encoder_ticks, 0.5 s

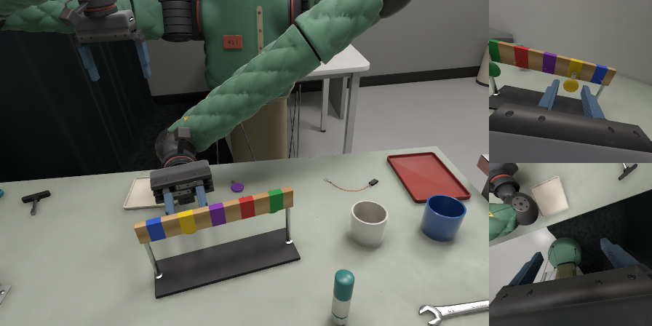R joints 113 57 -91 123 -69 98 -113, 599 -226 246, 0 0 -100, 0 -100 0, 110. L joints 108 9 -126 100 25 -96 -55, 888 -38 88, 94 32 -10, 32 -95 0, 42. Torso joints 537. Camera 1278 123 475, -81 -12 -57, -8 99 -9
3334,2699,1017,3444,1260,3168,763,110,3276,2147,620,3190,2330,961,1420,42,537

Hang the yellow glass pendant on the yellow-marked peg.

3334,2699,1017,3444,1260,3168,763,110,3290,2131,643,3264,2359,882,1438,42,537
